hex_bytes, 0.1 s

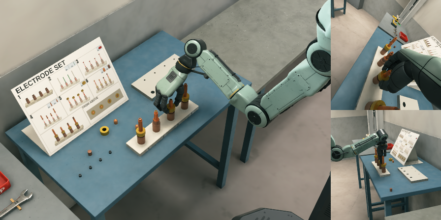R 22 1312 1223, -1 100 1, -83 0 -56, 33, tips 20 29 148, 30 81 150, 8 82 149, -13 49 80. Base. Camera 1402, 0 74 68, 100 0 0

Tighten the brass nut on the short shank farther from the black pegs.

8007F77FB8048107EBB958017D58018018358028007F1800800800800800800800
